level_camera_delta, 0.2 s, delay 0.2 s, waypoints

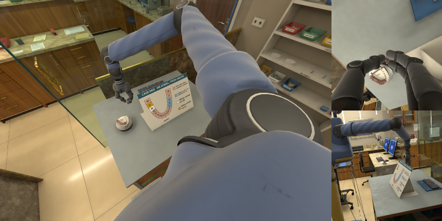R -299 715 649, 1 100 0, 100 -1 2, 3, tips 0 -15 176, 15 7 177, -15 15 179. Base. Head -45 52. Camera 1731, 0 79 61, 100 0 0

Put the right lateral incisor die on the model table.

R502500421500486500497t500503498i500500500m500494498 B500500500
